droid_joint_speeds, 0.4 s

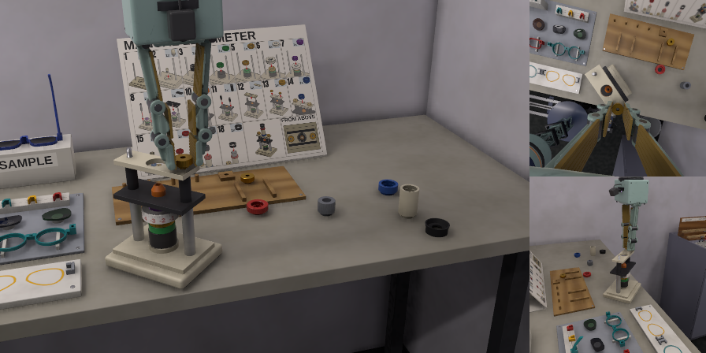R joints -23 32 113 -1 36 135, 664 262 205, 0 -1 -100, 93 -37 0, 26. Torso joints 203. Base. Camera 194 -435 547, 61 67 -42, 74 -67 -1

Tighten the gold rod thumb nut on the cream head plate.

[0.00, 0.00, 0.00, 0.00, -0.01, 1.10, 1.00, 0.000, 0.000, 0.000, 0.000]
